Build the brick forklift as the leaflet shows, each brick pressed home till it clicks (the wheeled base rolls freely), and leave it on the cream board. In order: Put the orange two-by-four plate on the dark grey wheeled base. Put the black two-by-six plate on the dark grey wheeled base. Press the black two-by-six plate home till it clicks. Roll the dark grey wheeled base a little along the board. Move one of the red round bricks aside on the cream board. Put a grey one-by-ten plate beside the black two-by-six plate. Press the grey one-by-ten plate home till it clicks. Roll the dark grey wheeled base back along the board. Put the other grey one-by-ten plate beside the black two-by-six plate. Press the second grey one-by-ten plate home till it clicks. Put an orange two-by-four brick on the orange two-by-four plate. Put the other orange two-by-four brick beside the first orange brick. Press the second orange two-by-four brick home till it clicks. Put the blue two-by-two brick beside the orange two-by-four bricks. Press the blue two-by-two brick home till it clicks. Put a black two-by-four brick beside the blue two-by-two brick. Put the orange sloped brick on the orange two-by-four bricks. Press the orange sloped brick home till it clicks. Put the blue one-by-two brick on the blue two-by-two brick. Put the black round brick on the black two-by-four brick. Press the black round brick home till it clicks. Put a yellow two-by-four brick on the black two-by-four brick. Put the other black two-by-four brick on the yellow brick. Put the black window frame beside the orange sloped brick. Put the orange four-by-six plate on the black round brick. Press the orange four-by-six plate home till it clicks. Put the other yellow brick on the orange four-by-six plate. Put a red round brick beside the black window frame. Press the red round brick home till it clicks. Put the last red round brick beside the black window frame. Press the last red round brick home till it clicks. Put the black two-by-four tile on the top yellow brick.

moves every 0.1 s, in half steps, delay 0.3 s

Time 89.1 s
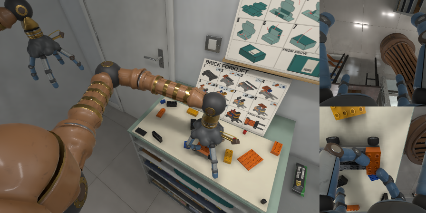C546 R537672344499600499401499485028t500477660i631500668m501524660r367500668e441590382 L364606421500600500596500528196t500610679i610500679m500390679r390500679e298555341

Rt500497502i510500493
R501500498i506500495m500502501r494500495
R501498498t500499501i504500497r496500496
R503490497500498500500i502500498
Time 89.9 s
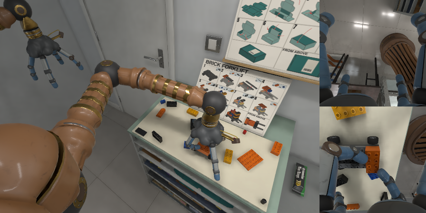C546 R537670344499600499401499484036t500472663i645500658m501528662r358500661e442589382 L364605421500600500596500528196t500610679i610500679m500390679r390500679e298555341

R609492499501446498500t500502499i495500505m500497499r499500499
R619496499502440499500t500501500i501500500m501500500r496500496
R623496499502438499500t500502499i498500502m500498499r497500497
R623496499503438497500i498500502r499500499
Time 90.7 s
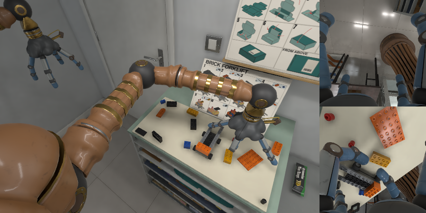C546 R580667344499600499440499420030t500476661i643500661m500525661r361500663e485589373 L364605421500600500596500528196t500610679i610500679m500390679r390500679e298555341

R615508500503442497500t500499501i502500498r494500495
R594512498503452497500t500500501i501500499m500498499r495500496
R571514498503462497500t500499501i504500496m500500501r495500495
R544514500503476497500t500501500i498500502m500499500r501500500
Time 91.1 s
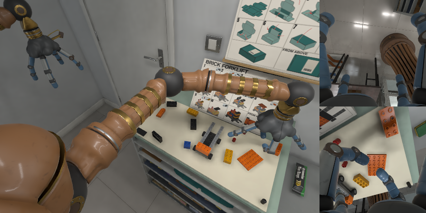C546 R608668344498600499483499401028t500476662i641500662m500524662r361500664e509591358 L364605421500600500596500528196t500610679i610500679m500390679r390500679e298555341

R523512500503490497500t500500501i502500498m500501501r497500498
R508508500503496497500
Rt500499500m500501501
Ri504500496
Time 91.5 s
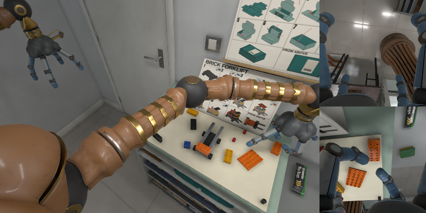C546 R622672344499600499508499400028t500476663i644500659m500524662r357500660e519593349 L364605421500600500596500528196t500610679i610500679m500390679r390500679e298555341

hold
Ri505500496
hold
hold
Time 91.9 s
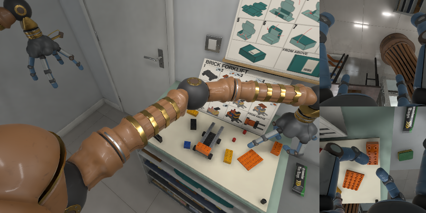C546 R623672345500600500509500400030t500475663i642500661m500524663r354500658e519593349 L364606421500600500596500528196t500610679i610500679m500390679r390500679e298555341

Ri501500499
hold
hold
R499508498
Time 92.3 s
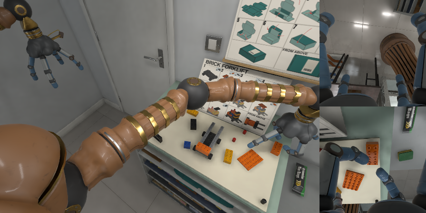C546 R623672345500600500509500400030t500475663i646500657m500525663r354500658e519593349 L364606421500600500596500528196t500610679i610500679m500390679r390500679e298555341

R498520499
R498528499500498500500
R498528499
R499522498
R499514496
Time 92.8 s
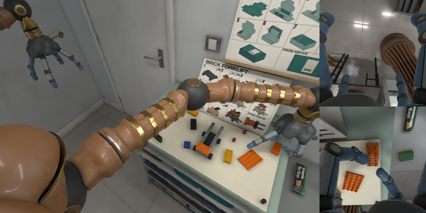C546 R623676345500600500509500400030t500475663i646500658m500525663r354500658e519595349 L364605421500600500596500528196t500610679i610500679m500390679r390500679e298555341

R497508495
R497504497
hold
R499500498
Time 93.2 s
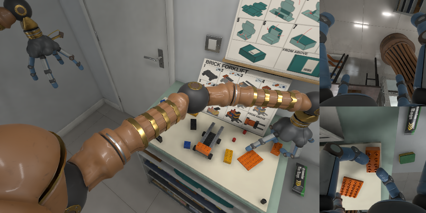C546 R623681345500600500510500400030t500475663i646500658m500525663r354500658e519597348 L364606421500600500596500528196t500610679i610500679m500390679r390500679e298555341

Rt500502500m500497500
Rt500505500m500495500
Rm500495500
Rt500502500m500498500
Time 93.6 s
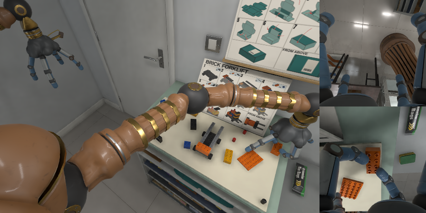C546 R623681345500600500510500400029t500476663i646500658m500524663r354500658e519598348 L364606421500600500596500528196t500610679i610500679m500390679r390500679e298555341

Rt500502498i498500502m500496497r502500502
Ri495500504r506500505
Ri494500505r507500506
Ri495500504r508500506
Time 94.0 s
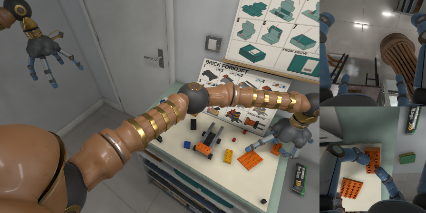C546 R623681345500600500510500400025t500478664i646500658m500522664r355500658e519598348 L364606421500600500596500528196t500610679i610500679m500390679r390500679e298555341

Ri493500505r508500506
hold
Ri494500504r504500503
R499496498
